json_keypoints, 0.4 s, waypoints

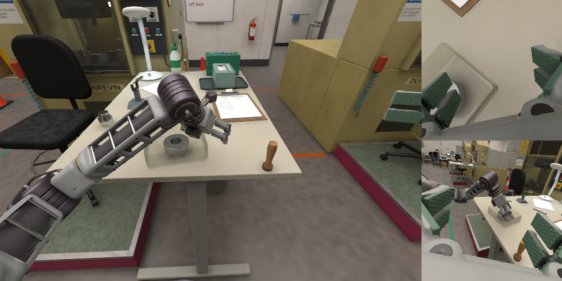R 393 -224 1386, 22 97 -7, 96 -22 -14, 112. L 602 108 1183, 62 -16 -77, -25 -97 1, 112. Camera 112 14 1516, 79 14 -59, 18 -98 0
{"right": {"points": [366.8, -341.0, 1394.6, 329.0, -209.4, 1395.7, 456.2, -238.8, 1376.6]}, "left": {"points": [527.3, 127.2, 1275.1, 585.5, 43.5, 1183.6, 617.8, 171.5, 1182.3]}}

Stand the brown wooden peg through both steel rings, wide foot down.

{"right": {"points": [366.7, -341.6, 1394.5, 328.9, -209.9, 1395.5, 456.1, -239.5, 1376.7]}, "left": {"points": [482.5, -1.4, 1262.3, 519.3, -108.0, 1184.6, 595.4, -0.1, 1184.7]}}
